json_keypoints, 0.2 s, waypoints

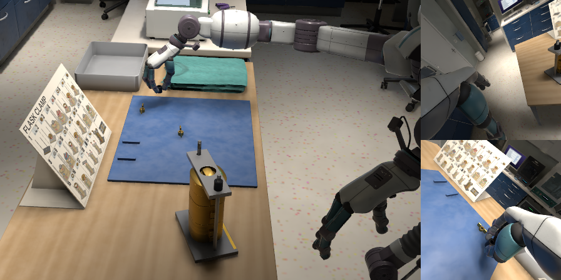R 912 -560 92, 1 0 -100, 95 30 1, 13, tips 21 41 153, 34 74 155, 9 75 154. L 475 491 322, 1 0 -100, -92 -39 -1, 119, tips 22 14 152, 30 -130 154, 6 -130 154. Base. Camera 792 1243 1019, -4 -84 -54, -100 2 4
{"right": {"points": [911.5, -560.0, 212.2, 896.6, -565.0, 92.1, 927.9, -555.1, 92.3], "thumb": [21.1, 41.2, 152.7], "index": [33.6, 73.7, 154.8], "middle": [8.6, 75.0, 154.0]}, "left": {"points": [474.4, 491.6, 442.5, 411.3, 464.4, 322.0, 539.5, 518.3, 322.9], "thumb": [21.5, 13.7, 151.9], "index": [29.9, -129.6, 153.6], "middle": [5.8, -130.1, 154.5]}, "base": [0.0, 0.0, 0.000]}

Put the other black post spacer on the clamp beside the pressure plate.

{"right": {"points": [900.9, -508.5, 235.2, 891.9, -511.2, 115.2, 911.3, -505.2, 115.3], "thumb": [23.0, 55.1, 148.5], "index": [32.6, 64.7, 151.7], "middle": [8.1, 68.4, 151.0]}, "left": {"points": [475.5, 491.6, 442.0, 411.9, 464.9, 321.7, 540.5, 517.6, 322.3]}, "base": [-0.2, 0.1, 0.000]}
